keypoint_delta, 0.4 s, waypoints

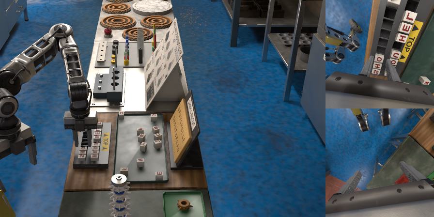R -385 790 1002, 0 100 0, 62 0 78, 110. L -269 962 1382, 1 100 0, 100 -1 4, 35. Base. Camera 1020, 1 51 86, 100 -2 0

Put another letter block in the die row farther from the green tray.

R500500500 L570494533494501520504501479 B500500500
